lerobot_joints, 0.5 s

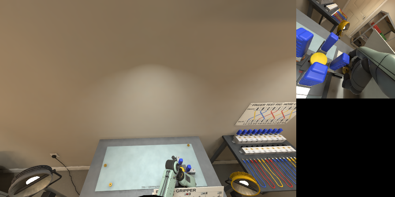R joints 21 -4 94 -38 -89 77, 370 -244 111, -14 2 -99, -18 -98 0, 6, tips 15 37 129, 30 72 131, 8 53 89, -13 49 79. Torso joints 835. Base. Camera 117 6 1071, 80 5 -60, 7 -100 0
{"j1.pos": 21.0, "j2.pos": -4.3, "j3.pos": 93.8, "j4.pos": -37.9, "j5.pos": -89.4, "j6.pos": 77.1, "grip.pos": 6, "thumb_x.pos": 15.3, "thumb_y.pos": 37.4, "thumb_z.pos": 129.3, "index_x.pos": 29.6, "index_y.pos": 72.3, "index_z.pos": 130.9, "middle_x.pos": 8.3, "middle_y.pos": 53.5, "middle_z.pos": 89.2, "ring_x.pos": -13.4, "ring_y.pos": 49.0, "ring_z.pos": 79.1, "t1.pos": 835.4, "forward.pos": 0.0, "left.pos": 0.0, "turn_left.pos": 0.0}

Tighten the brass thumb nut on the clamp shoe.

{"j1.pos": 21.1, "j2.pos": -4.1, "j3.pos": 93.7, "j4.pos": -37.9, "j5.pos": -89.4, "j6.pos": 77.1, "grip.pos": 11, "thumb_x.pos": 22.9, "thumb_y.pos": 32.5, "thumb_z.pos": 129.0, "index_x.pos": 24.4, "index_y.pos": 77.9, "index_z.pos": 130.9, "middle_x.pos": 8.3, "middle_y.pos": 53.4, "middle_z.pos": 88.9, "ring_x.pos": -13.4, "ring_y.pos": 49.0, "ring_z.pos": 78.8, "t1.pos": 835.4, "forward.pos": 0.1, "left.pos": 0.0, "turn_left.pos": 0.0}
